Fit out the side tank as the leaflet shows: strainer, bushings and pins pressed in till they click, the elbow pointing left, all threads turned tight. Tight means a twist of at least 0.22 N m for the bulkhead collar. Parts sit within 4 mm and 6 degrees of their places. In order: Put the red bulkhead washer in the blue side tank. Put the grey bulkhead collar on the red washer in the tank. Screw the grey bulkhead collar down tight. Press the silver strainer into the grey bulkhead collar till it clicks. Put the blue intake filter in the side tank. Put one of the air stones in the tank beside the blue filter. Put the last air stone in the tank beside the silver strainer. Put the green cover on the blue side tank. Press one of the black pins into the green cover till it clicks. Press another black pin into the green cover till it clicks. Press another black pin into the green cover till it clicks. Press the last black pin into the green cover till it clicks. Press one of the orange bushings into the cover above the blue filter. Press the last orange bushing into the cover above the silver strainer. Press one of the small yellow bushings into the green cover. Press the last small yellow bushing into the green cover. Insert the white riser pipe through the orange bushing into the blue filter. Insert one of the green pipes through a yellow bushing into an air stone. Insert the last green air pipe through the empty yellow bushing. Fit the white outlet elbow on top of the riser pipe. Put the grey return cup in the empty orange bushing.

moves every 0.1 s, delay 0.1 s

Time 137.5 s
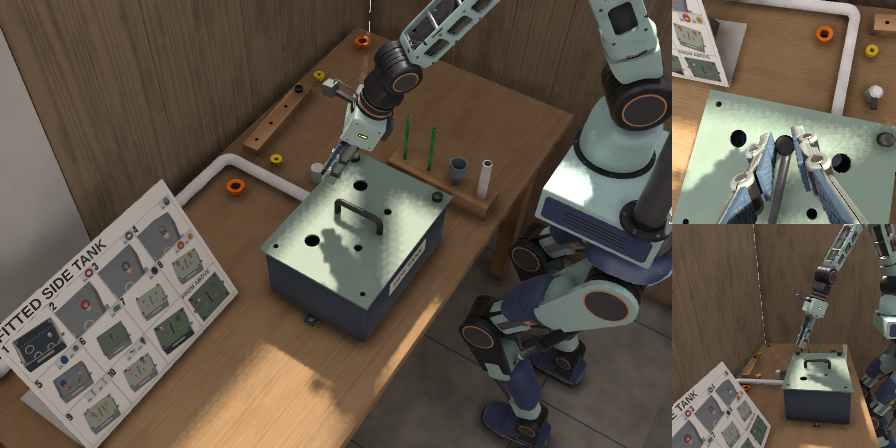C551 R500765494461592504511501599021e588637499

R514501448500494500500
R514503448500493500500
R515508448499493499500
R515511449499494500500
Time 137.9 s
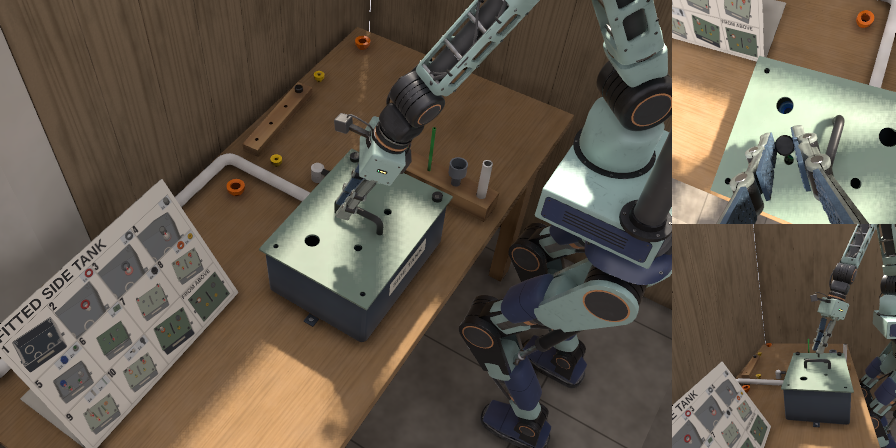C551 R506765472461592501502500600021e591636488

R513514451499494500500
R512516456500494500500
R509515467500495500500
R507512478499497500500
